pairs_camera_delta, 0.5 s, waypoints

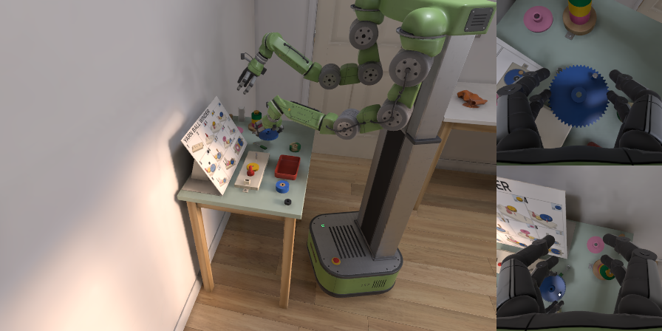R -28 -392 1527, -55 67 50, 0 -60 80, 70, tips 18 -43 147, 18 43 147, -18 43 147, -18 -43 147. L 98 -180 1563, -12 29 95, 97 -16 17, 87, tips 18 51 147, 18 -51 147, -18 -53 146, -18 53 146. Base. Camera 902, -3 -80 -60

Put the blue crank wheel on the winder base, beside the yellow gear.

R: position x=+0 y=+0 z=+0 grip=+1 thumb thumb_x=+0 thumb_y=+0 thumb_z=+0 index index_x=+0 index_y=+1 index_z=+0 middle middle_x=+0 middle_y=+1 middle_z=+0 ring ring_x=+0 ring_y=+0 ring_z=+0 | L: position x=+0 y=+0 z=+0 grip=+1 thumb thumb_x=+0 thumb_y=+0 thumb_z=+0 index index_x=+0 index_y=+0 index_z=+0 middle middle_x=+0 middle_y=+29 middle_z=-2 ring ring_x=+0 ring_y=-28 ring_z=-2 | base forward=+13 left=+8 turn_left=+3.4
